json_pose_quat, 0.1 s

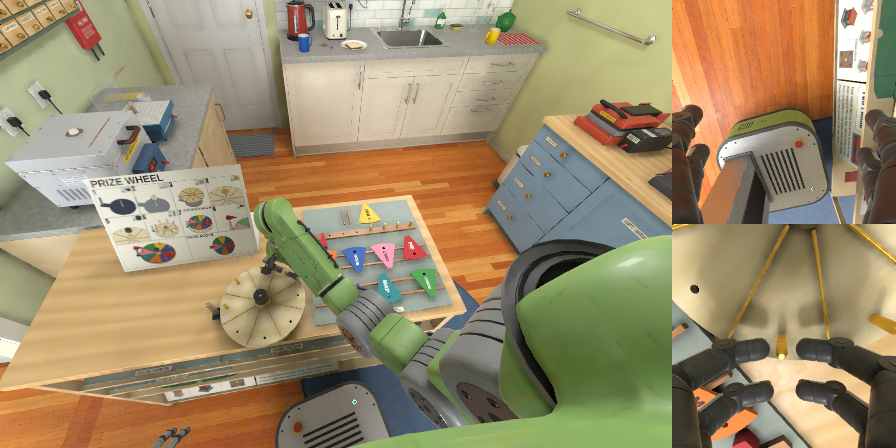R 508 4 900, 0 0 -100, 68 73 0, 18, tips 19 -17 131, 18 17 131, -18 17 131, -18 -16 130. L 164 427 685, 0 0 -100, 95 -30 0, 126, tips 18 74 147, 18 -74 147, -18 -74 147, -18 74 147. Base. Head -20 52. Camera 103 10 1613, 58 -23 -79, -34 -94 2
{"right": {"position": [0.508, 0.004, 0.900], "rotation": [0.000, 0.364, 0.931, 0.002], "gripper": 0.018, "thumb": [0.019, -0.017, 0.131], "index": [0.018, 0.017, 0.131], "middle": [-0.018, 0.017, 0.131], "ring": [-0.018, -0.016, 0.130]}, "left": {"position": [0.164, 0.427, 0.685], "rotation": [0.001, 0.808, 0.590, 0.002], "gripper": 0.126, "thumb": [0.018, 0.074, 0.147], "index": [0.018, -0.074, 0.147], "middle": [-0.018, -0.074, 0.147], "ring": [-0.018, 0.074, 0.147]}, "base": [0.000, 0.000, 0.000], "head": [-0.348, 0.910]}

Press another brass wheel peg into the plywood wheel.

{"right": {"position": [0.508, 0.004, 0.905], "ring": [-0.018, -0.017, 0.130]}}
